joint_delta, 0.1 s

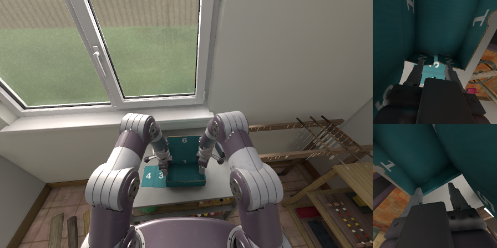R joints -13 43 19 96 -4 23 -51, 446 -106 97, -1 -3 -100, 92 -38 0, 66. L joints -10 41 24 95 0 19 -79, 442 121 82, 0 0 -100, -100 -3 0, 55. Torso joints 792. Base. Camera 23 -1 853, 72 0 -69, 0 -100 0

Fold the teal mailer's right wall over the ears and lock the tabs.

R488506499495453504363500 L500512502494498496501501 B500500500
